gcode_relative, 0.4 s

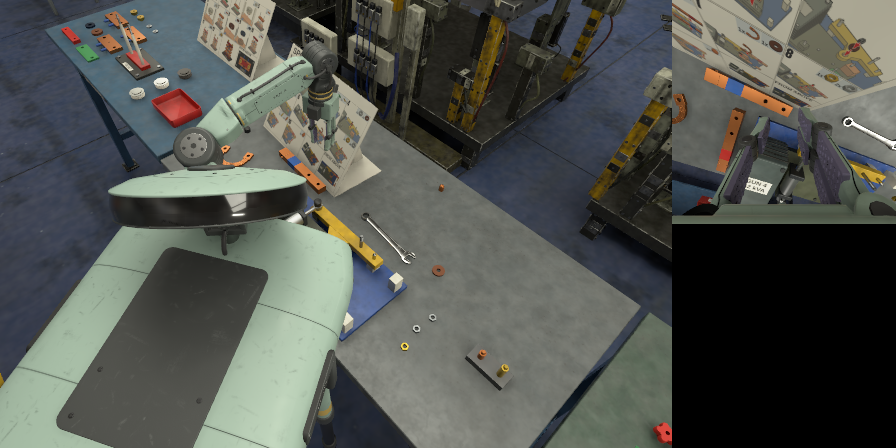R 728 39 181, 0 0 -100, -18 -98 0, 36. Base. Camera -181 -264 1005, 59 17 -79, 28 -96 0

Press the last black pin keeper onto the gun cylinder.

M100 (base) 0.9 55.5 0.0
